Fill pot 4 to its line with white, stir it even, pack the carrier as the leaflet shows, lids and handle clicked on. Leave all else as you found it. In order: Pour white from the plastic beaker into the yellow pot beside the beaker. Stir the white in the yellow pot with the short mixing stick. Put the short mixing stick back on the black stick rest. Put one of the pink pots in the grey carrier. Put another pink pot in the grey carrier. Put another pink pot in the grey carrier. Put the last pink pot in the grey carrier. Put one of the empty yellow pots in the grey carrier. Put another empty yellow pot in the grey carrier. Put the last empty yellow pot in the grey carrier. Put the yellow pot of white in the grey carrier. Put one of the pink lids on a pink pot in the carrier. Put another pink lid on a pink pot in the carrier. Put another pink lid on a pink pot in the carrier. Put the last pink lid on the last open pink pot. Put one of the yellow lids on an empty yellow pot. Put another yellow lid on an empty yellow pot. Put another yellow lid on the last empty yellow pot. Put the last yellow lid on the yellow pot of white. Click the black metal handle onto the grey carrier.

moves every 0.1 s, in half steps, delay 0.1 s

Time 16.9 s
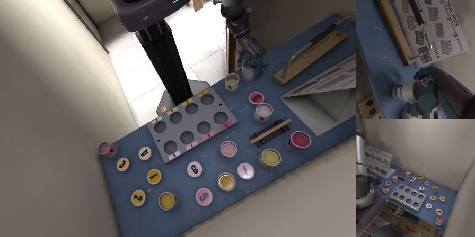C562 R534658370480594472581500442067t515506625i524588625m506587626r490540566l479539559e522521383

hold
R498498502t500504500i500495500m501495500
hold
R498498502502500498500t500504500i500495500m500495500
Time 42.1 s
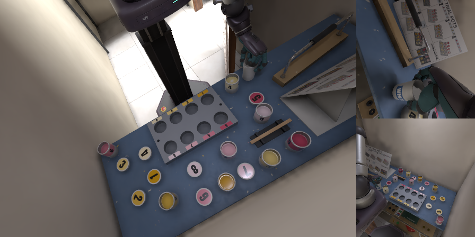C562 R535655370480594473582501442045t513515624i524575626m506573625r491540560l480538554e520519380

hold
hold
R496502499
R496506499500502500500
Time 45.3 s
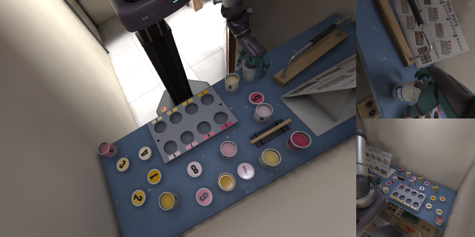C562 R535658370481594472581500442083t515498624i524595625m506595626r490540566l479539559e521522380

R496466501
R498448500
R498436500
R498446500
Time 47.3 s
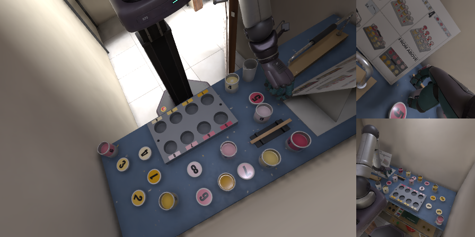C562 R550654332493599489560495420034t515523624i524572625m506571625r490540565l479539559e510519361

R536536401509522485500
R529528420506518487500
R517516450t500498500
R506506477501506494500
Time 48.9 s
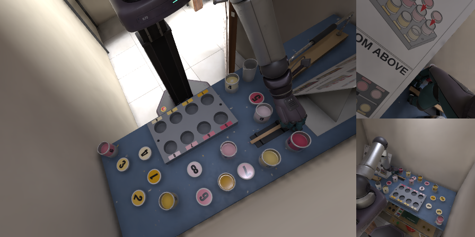C562 R559669311502600496545495411025t515528624i523567625m506568625r490540566l478539560e509538351

Rt502519494i499490498m500491497r500500497l501500497
Rt499497501i500502501m500501501r500500501l501500500
Ri500504502m500503502
Rt499488503i501505501m500504502r500500502
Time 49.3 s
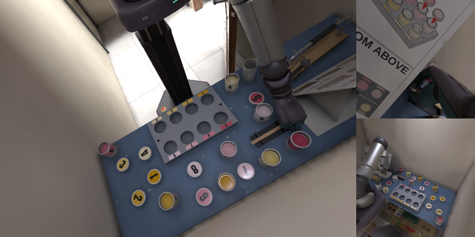C562 R559669311502600496545495411010t516538622i523562624m506563623r490540564l479539558e509538351

Rt500501501i500495500m500496501l500500501
Rt500505500
R498498500498500498500t500507500i500494500m500494500
Rt500505500i500494500m500494500
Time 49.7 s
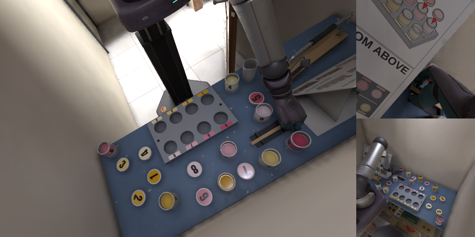C562 R559669311502600496545495411016t515531625i524562626m506562626r490540566l479539560e509538351

Rt500505500i500494500m500494500
Rt500500499i500494500m500499500
Rt501506498i500498499m500498498
Rt501513496i499496498m500495497r500500497l500500498
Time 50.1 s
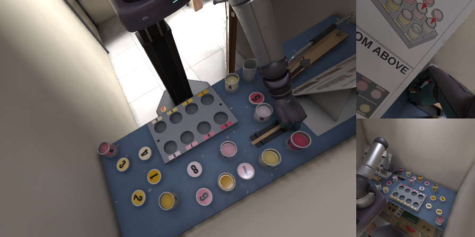C562 R559669311503600495545494411009t515533625i524557626m506558626r490540566l479539560e509538351

Rt502519494i498495497m499492496l501500497
Rt502517494i498493497r500500497
Ri498492497r500500497l501501497
Ri499491497r500500497
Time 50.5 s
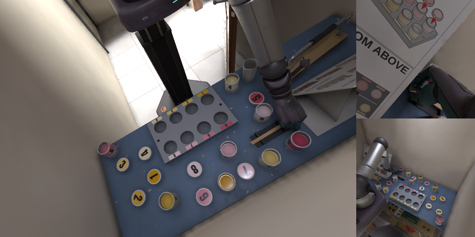C562 R559669311503600495545494411007t515536624i523558626m506558625r490540563l479539557e509538351

Rm500491496r500500497l500500498
Rt501515495r500500497l500500498
Rl501499499
hold
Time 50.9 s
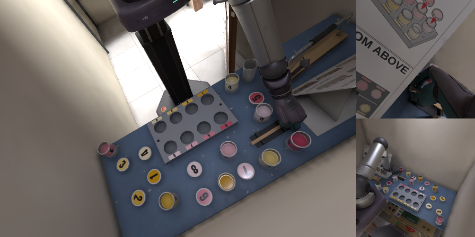C562 R559669311503600495545494411007t515536624i524557626m506558625r490540560l479540554e509538351

hold
Rm499492497l501499501
Rt502516495
hold
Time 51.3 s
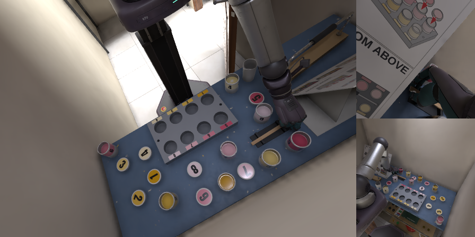C562 R559669311503600495545494411007t515535624i524557626m506558625r491540559l480539554e509538351

Rm500492496
hold
hold
hold
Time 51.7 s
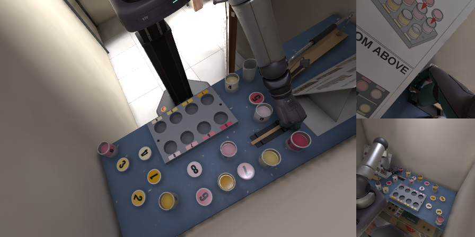C562 R559669311503600495545494411007t515535624i524557626m506557625r491540559l480538554e509538351

R496474501
R496448501
R495416503502498498500
R490394508505498497500
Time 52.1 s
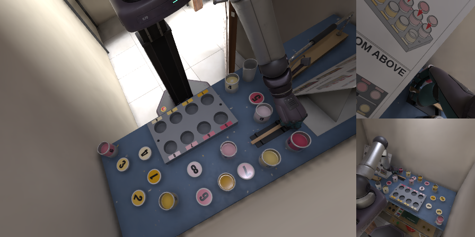C562 R559666311503600495545494411007t515535624i524557626m506557625r491540559l480538554e508535351

R481384517510494490500
R470384529517492483500e408396469
R454396542529486475500e360414434
R443410557537482466500e319442410
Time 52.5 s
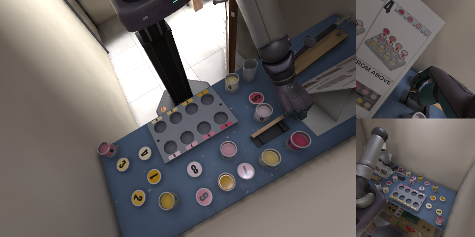C562 R557647314508600500547496412007t515535624i524557626m506557625r491540559l480538554e500518350

R438426564542478461500e294480401
R436442570544478457500e280522403
R434452573545476455500
R431456575547476454500
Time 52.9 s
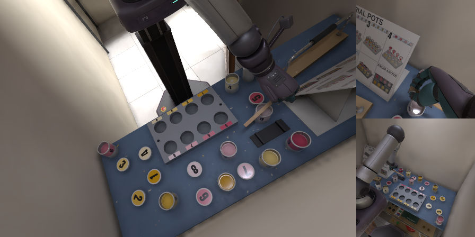C562 R548634325527593524557505418007t515535624i524557626m506557625r491540559l480538554e468511335

R429456575549476452500
R429456575550476450500
R429456577550474448500
R431458579550474448500
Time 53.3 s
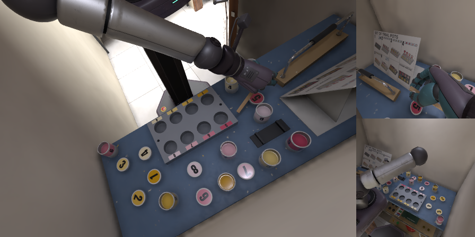C562 R537626339543573552570510429007t515535624i524557626m506557625r491540559l480538554e426531326

R432460581550474448500
R434460582550474448500
R442464575547478454500
R450472562540480460500
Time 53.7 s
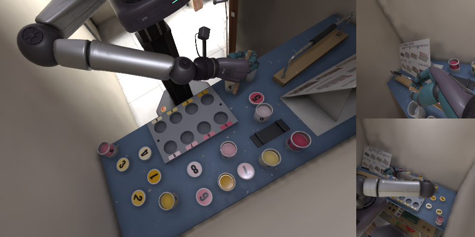C562 R525618354550540576582506443007t515535624i524557626m506557625r491540559l480538554e396562336

R465482545527486472500
hold
R494496511
hold
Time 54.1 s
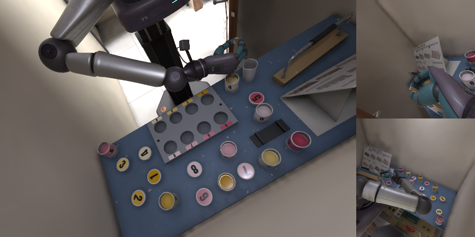C562 R518614363548517586587500451007t515535624i524557626m506557625r491540559l480538554e388576346

hold
hold
hold
hold
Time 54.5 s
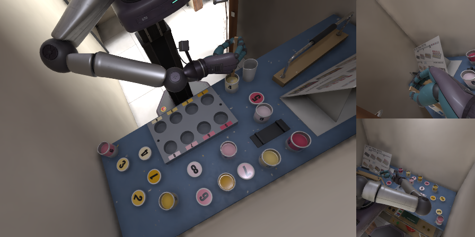C562 R518613363548516586587500451007t515535624i524557626m506557625r491540559l480538554e388577346

R502500502
hold
hold
R500498502
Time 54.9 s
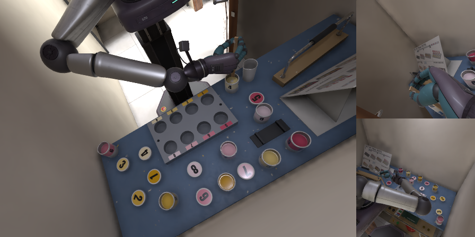C562 R518614363548516586587500451007t515535624i524557626m506557625r491540559l480538554e388577346

hold
hold
Re503492494
Re506484489
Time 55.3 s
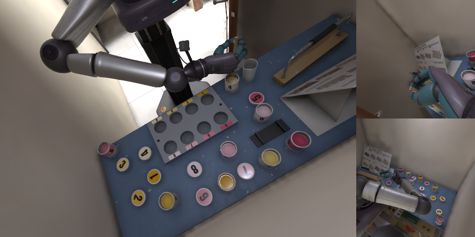C562 R518613363548516586587500451007t515535624i524557626m506557625r491540559l480538554e388577346

Re509474483
R500502502502500500500e511472482
R500518502e516480481
R498536500504500503500e512498488
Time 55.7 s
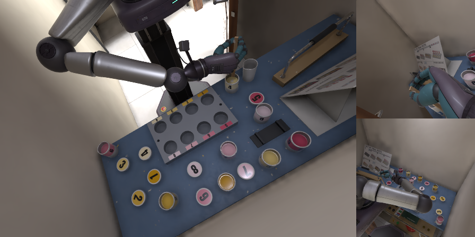C562 R518613363548516586587500451007t515535624i524557626m506557625r491540559l480538554e389573343

R498550500504500503500
R498556500
R500560502
R500560502
